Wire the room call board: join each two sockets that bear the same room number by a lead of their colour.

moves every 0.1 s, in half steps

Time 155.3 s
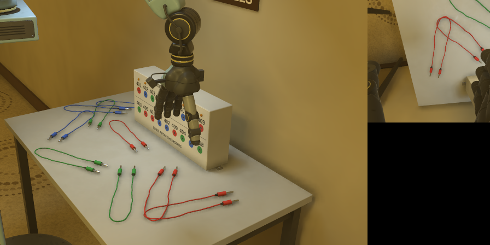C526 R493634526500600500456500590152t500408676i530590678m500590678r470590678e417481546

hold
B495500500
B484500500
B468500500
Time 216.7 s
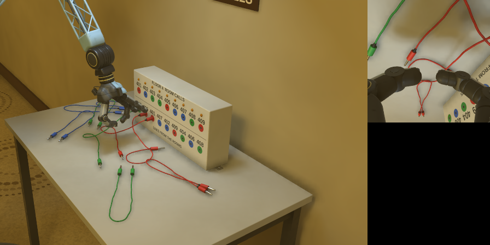C526 R432694644524596487566493575020t500477658i530625657m500521660r470625657e352535682

R495526460498548498500
R497530470498540498500
R497526480498528500500
R497520486498518500500
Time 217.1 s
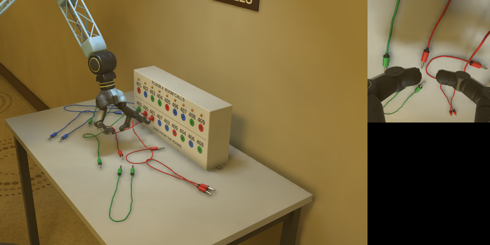C526 R431699637520596480585494553020t500477658i530625657m500521660r470625657e351547692

R498510492500510500500
hold
R500502500
hold
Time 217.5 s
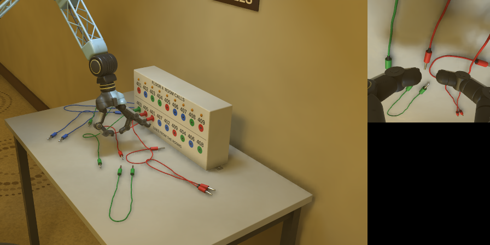C526 R431701636519596479587494549020t500477658i530625657m500521660r470625657e352549693

hold
R502506500500502500500
R504516499500504500500
R508532498500510500500
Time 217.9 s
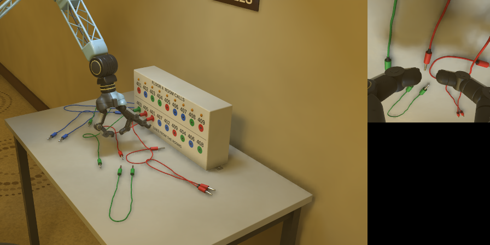C526 R431702636518596479588494548020t500477658i530625657m500521660r470625657e353551693

R512546497500514500500
R512560497500518500500
R512568497500518500500
R508564498500512500500e530552507
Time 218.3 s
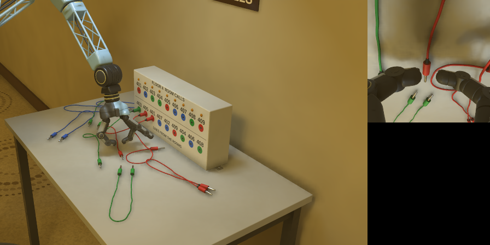C526 R433713636515596476593494537020t500477658i530625657m500521660r470625657e357563697

R504552499
R500534498
R498522500
R500510502
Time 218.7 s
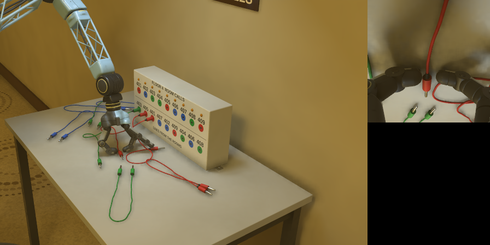C526 R433721635515596476593494536019t500478656i530625657m500521660r470625657e361568697

Rt500499502
hold
Rt500499503m500500501
Rt500498504
Rt500502503m500497501
Rt500503502m500495501
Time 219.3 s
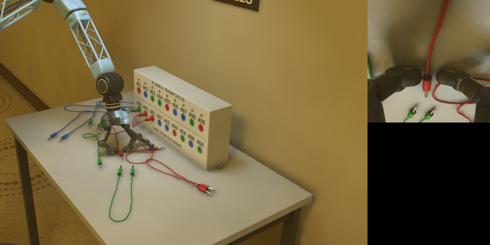C526 R433721635515596476593495536018t500478656i530625657m500520660r470625657e361568697

Rm500495500
Rt500503501m500495500
Rm500495500
Rt500502502
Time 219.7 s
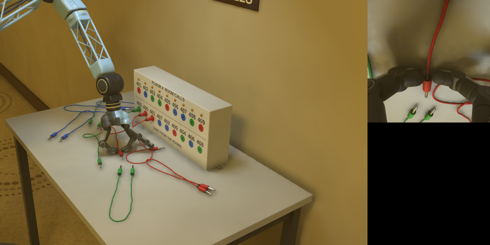C526 R433721635515596476593495536010t500481656i530625657m500515660r470625657e361568697

Rt500502502m500496501
Rt500502502m500496501
Rt500500501m500497499r500499501
Rt500504499i500496503m500492496r500496503
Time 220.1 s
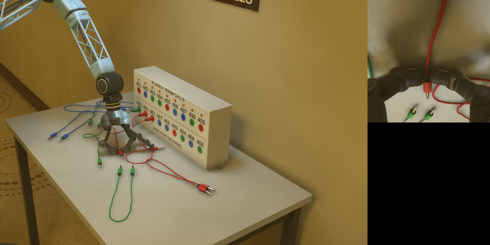C526 R433721635515596476593495536004t500483657i530625657m500511660r470625657e361568697

Rt500507497i500493506m500488493r500492507
Rt500508497i500493506m500487493r500492506
R502504500i500492506r500492506
R502496500i500492506r500492506
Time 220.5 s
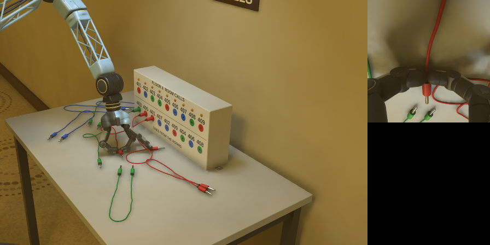C526 R434721636515596477593494536000t500484656i530621660m500508658r470616664e362568696

R500486500i500492506r500492505
R498474498t500508497i500492506m500488494r500492505
R500462500t500506498i500492506m500490495r500492505
R502452500t500504499i500492505m500493497r500492505
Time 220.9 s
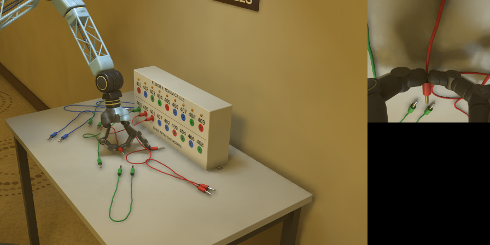C526 R434716636515596477593494536000t500485657i530613666m500508659r470607670e359565697

R500454500i500492505m500494498r500492505
R500464498i500492505m500494497r500493503
R500480500i500492505r500496502
Ri500492504r500497501
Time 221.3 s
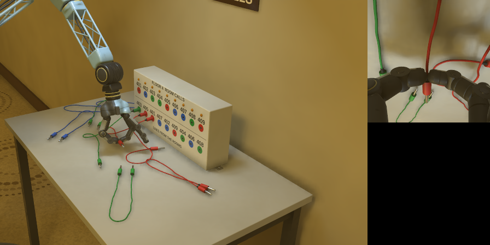C526 R434709636515596476593494536001t500485657i530604672m500509660r470598675e355561697

R500498500r500497501
hold
Ri500496501
Ri500508496r500507496
Ri500509495r500509495
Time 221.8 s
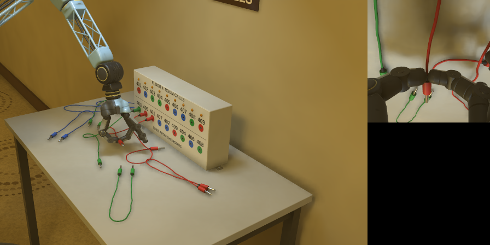C526 R434709636515596476593494536001t500485657i530596675m500509660r470595676e355561697

Rr500509495
Ri500509495r500509495
Ri500509495r500509495
Ri500509494r500509495
